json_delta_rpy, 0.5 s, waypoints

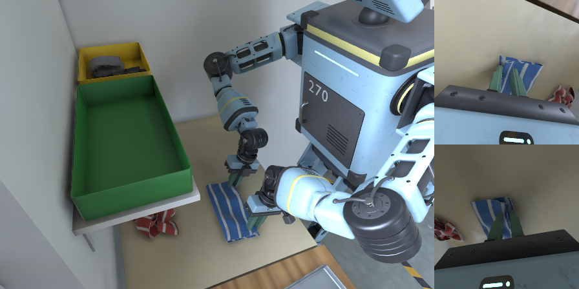R 368 -58 808, 31 0 -95, -95 7 -31, 16. L 377 126 806, 30 0 -95, 95 -4 30, 19. Base. Camera 669 521 1553, -29 -71 -65, -93 36 1

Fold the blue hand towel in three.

{"right": {"position": {"x": -10.7, "y": -0.9, "z": 26.8}, "rotation": {"roll": -0.5, "pitch": -0.1, "yaw": 1.5}, "grip": 0.25}, "left": {"position": {"x": -11.6, "y": 0.1, "z": 27.5}, "rotation": {"roll": 0.3, "pitch": 0.1, "yaw": -1.3}, "grip": 0.25}, "base": {"forward": 0.0, "left": -0.2, "turn_left": 0.0}}
